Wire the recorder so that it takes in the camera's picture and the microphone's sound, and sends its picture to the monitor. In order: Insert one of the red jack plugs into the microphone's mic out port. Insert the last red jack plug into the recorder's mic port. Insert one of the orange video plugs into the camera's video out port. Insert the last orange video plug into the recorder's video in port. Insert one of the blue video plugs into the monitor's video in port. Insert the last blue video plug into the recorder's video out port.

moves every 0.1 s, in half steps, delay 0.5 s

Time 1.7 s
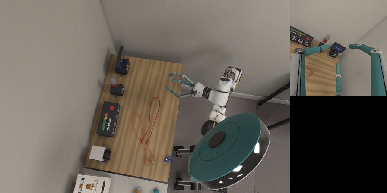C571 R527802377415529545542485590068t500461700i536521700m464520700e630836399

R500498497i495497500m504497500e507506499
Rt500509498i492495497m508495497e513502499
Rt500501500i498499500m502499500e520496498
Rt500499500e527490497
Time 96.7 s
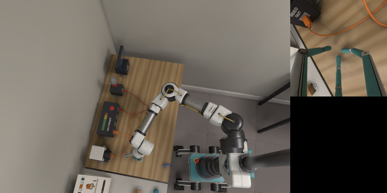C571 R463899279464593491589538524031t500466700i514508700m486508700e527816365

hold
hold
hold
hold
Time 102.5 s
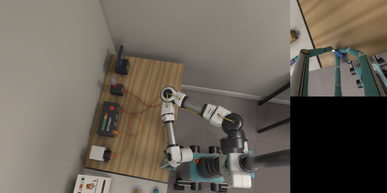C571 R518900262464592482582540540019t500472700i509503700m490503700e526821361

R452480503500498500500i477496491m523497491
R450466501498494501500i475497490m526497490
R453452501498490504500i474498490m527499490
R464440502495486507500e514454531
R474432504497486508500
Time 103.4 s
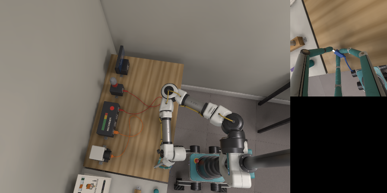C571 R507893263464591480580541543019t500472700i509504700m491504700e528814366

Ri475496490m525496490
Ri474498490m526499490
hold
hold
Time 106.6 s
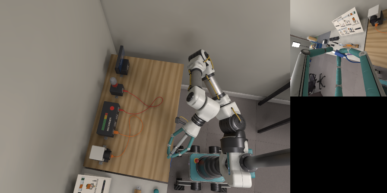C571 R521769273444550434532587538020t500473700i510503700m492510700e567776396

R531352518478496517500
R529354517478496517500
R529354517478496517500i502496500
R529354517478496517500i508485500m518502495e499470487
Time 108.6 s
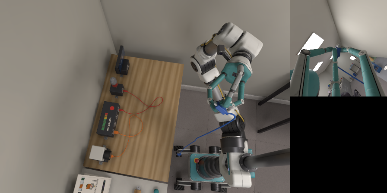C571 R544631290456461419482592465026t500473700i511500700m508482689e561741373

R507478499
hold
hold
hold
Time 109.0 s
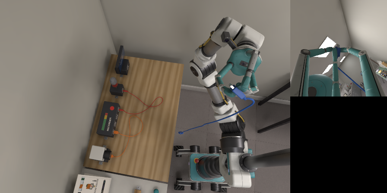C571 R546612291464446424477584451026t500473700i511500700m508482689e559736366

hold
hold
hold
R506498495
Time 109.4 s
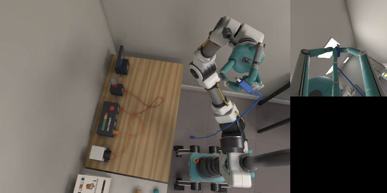C571 R547608292466443425476582448026t500473700i511500700m508482689e558735365

hold
hold
hold
hold
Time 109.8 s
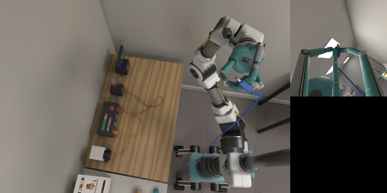C571 R547608292466443425476582448026t500473700i511500700m508482689e558735365

hold
hold
hold
hold
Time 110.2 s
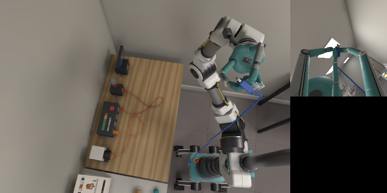C571 R547608292466443425476582448026t500473700i511500700m508482689e558735365

hold
hold
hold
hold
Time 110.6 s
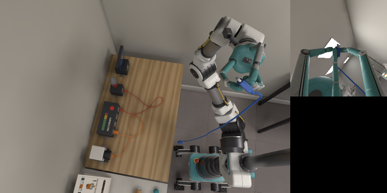C571 R547608292466443425476582448026t500473700i511500700m508482689e558735365

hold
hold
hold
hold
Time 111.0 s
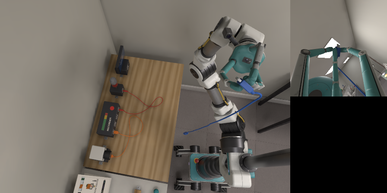C571 R547608292466443425476582448026t500473700i511500700m508482689e558735365

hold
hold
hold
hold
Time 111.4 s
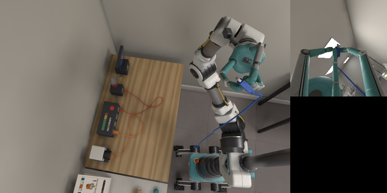C571 R547608292466443425476582448026t500473700i511500700m508482689e558735365

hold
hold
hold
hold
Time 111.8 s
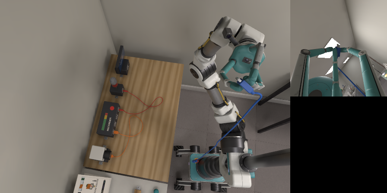C571 R547608292466443425476582448026t500473700i511500700m508482689e558735365

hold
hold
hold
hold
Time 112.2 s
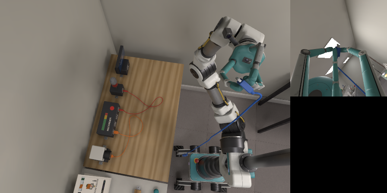C571 R547608292466443425476582448026t500473700i511500700m508482689e558735365

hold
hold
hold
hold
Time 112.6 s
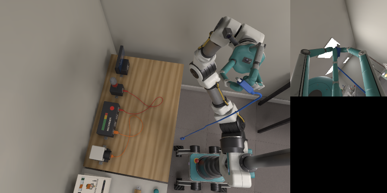C571 R547608292466443425476582448026t500473700i511500700m508482689e558735365

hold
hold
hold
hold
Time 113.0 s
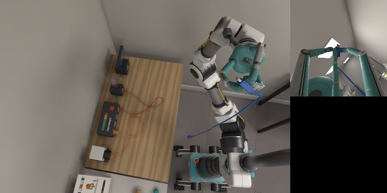C571 R547608292466443425476582448026t500473700i511500700m508482689e558735365

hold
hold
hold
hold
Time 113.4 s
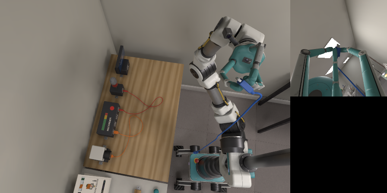C571 R547608292466443425476582448026t500473700i511500700m508482689e558735365

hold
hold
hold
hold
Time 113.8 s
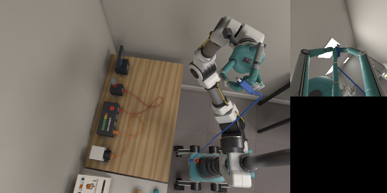C571 R547608292466443425476582448026t500473700i511500700m508482689e558735365

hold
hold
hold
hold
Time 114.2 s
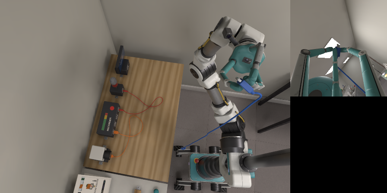C571 R547608292466443425476582448026t500473700i511500700m508482689e558735365

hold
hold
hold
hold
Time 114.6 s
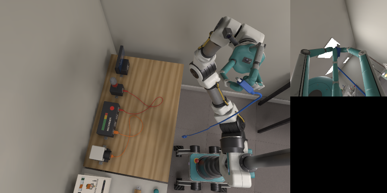C571 R547608292466443425476582448026t500473700i511500700m508482689e558735365

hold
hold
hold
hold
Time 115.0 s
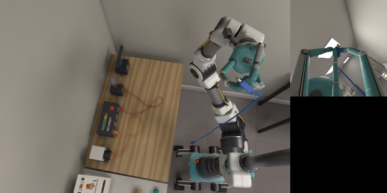C571 R547608292466443425476582448026t500473700i511500700m508482689e558735365

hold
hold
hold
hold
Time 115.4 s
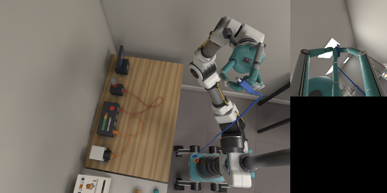C571 R547608292466443425476582448026t500473700i511500700m508482689e558735365

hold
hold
R495500494500502500500
R486504491
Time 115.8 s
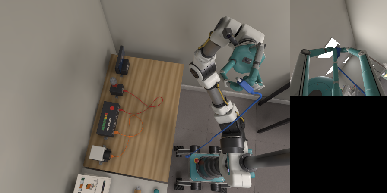C571 R547608292466443425476582448026t500473700i511500700m508482689e558735365

R468512485502506499500
R450520480502508499500
R428528473503510497500
R410536467505512496500
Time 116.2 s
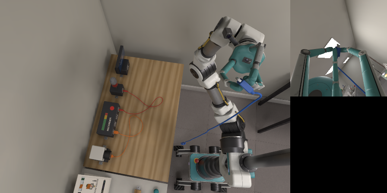C571 R547608292466443425476582448026t500473700i511500700m508482689e558735365

R389542462507516496500
R379546457507518496500
R372550458507520496500
R373554462507520496500
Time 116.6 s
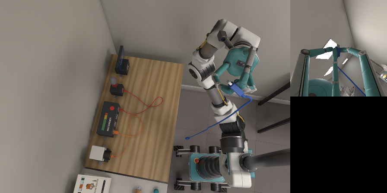C571 R540611290463443426475582450026t500473700i511500700m508482689e556737365

R376564474508520493500e478532511
R384574490509520492500
R400588516512518489500
R419598542513516488500
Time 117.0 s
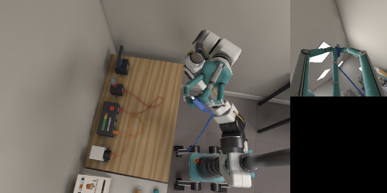C571 R519619284454447428472585455026t500473700i511500700m508482689e550741364

R443604566515514487500
R468606582515512487500
R491604596514508485500
R504602601514506485500
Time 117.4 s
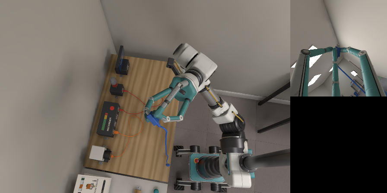C571 R495632281443453432470588463026t500473700i511500700m508482689e547747367

R508600603514506485500
R511598603515506487500
R511598603514504485500
R511598603514504485500
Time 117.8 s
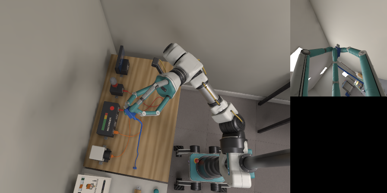C571 R484652293434463434475593473026t500473700i511500700m508482689e550759379

R509598601514504485500
R509598601514506485500
R511598603514506485500e579558545
R513598603515508484500e587552541
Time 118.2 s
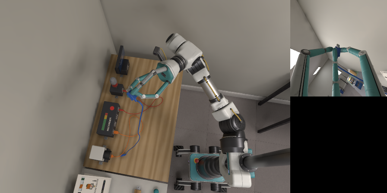C571 R484672313429474434482597482026t500473700i511500700m508482689e559772391

R515598602515508484500e590544535
R515598602514510482500
R515600599511512482500
R518600599511514482500
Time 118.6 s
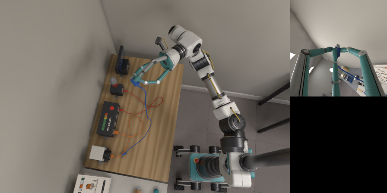C571 R485691333425486435490599490026t500473700i511500700m508482689e571783400

R521600599513516481500
R521598599513516481500
R522600598511518479500
R524600596511520479500
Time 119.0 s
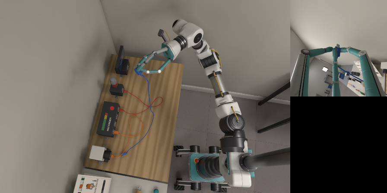C571 R487710352421499439500600498026t500473700i511500700m508482689e588790406

R527598594510522478500
R527598594511524477500
R527600594511524477500
R528602592511524477500e572498487
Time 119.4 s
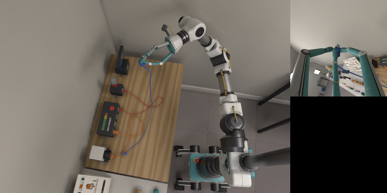C571 R490730372416512447511599504026t500473700i511500700m508482689e606794408

R531606587511522477500e563500487
R535612576513518475500
R537620558513512472500
R541626541515504471500
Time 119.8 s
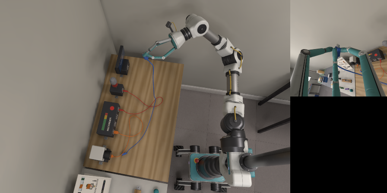C571 R494750391412526460525596508026t500473700i511500700m508482689e622793406

R546628518516494470500
R547630499515488468500
R550630478513480470500e526502490
R548628460513474470500e520504493
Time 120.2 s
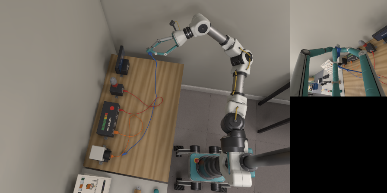C571 R499771407413541474540591511026t500473700i511500700m508482689e634792404

R543624449512470474500e512504495
R536622439510468475500e506502498
R529622430508466479500e500506500
R521620421508464482500
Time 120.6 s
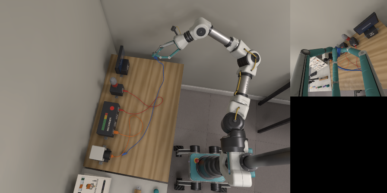C571 R508797411423559476556581520026t500473700i511500700m508482689e641791401

R511618413507464486500
R500614406505462490500
R492608400500462494500
R487606397499460498500
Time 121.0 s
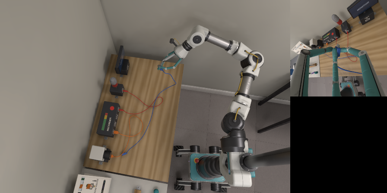C571 R516821401439572467562569537026t500473700i511500700m508482689e644792400

R484604394498460501500
R483602393498462501500
R481600391498462501500
R481598394498462501500
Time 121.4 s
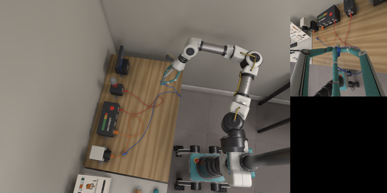C571 R519843385454578458557563553026t500473700i511500700m508482689e640793402

R482594401498464501500
R484584410498468501500
R488570426500474500500
R491554439501478501500
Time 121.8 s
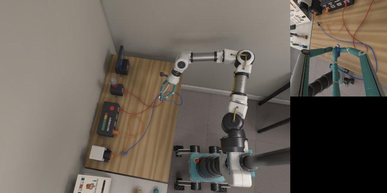C571 R516862365466577447542563565026t500473700i511500700m508482689e628796405

R494538457501484501500
R496522471
R500510484500496500500
hold
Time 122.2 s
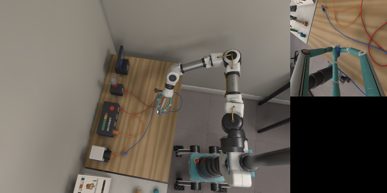C571 R514879348478577440527564572026t500473700i511500700m508482689e613800408

hold
hold
hold
hold
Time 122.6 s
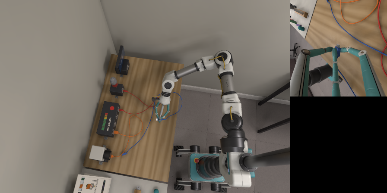C571 R512886340483577438520564574026t500473700i511500700m508482689e606802408

R502496499
R500496500
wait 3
R496498490500494500500
R488500481500488500500
R477502465500478500500
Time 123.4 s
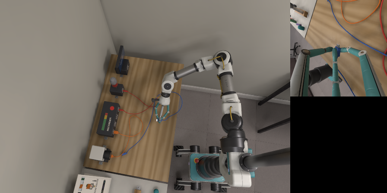C571 R512887340484577438520564574026t500473700i511500700m508482689e606802408

R466504453500470500500
R458506441501462502500e397520486
R454508436501460502500
R452506433501458502500
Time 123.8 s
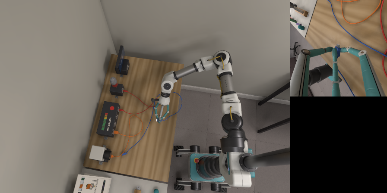C571 R511887339486577437517564575026t500473700i511500700m508482689e604803408

R453508432500458500500
R453510432500458500500
R455514433500460500500
R463524442501466501500
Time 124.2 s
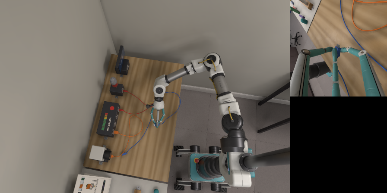C571 R505888330499577436501564577026t500473700i511500700m508482689e586807405

R472534456501472501500
R485540474
R492538485500492500500
R500534494
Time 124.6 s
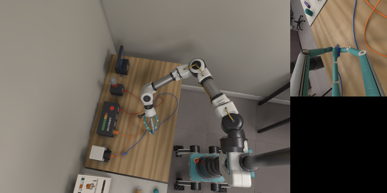C571 R498891318516576438481564574026t500473700i511500700m508482689e565811398

R501528499
hold
hold
R502500499501500502500
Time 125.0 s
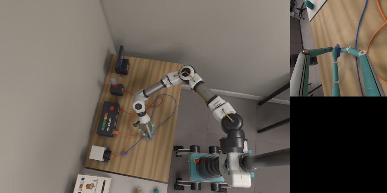C571 R494898312524577441471564571026t500473700i511500700m508482689e554815391

hold
hold
R502496499500500500500i493501498m499506503
R503494497i498501499m500503501
